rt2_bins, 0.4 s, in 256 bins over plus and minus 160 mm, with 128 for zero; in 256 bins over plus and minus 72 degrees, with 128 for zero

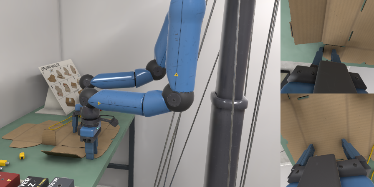R 481 -73 17, 0 16 -99, 100 0 0, 94. L 381 129 14, 1 -7 -100, 0 -100 7, 30. Base. Camera 74 984 478, 14 -96 -24, -99 -15 3

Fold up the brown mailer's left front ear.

0 128 128 128 128 128 128 0 128 123 137 128 128 128 177 128 128 128
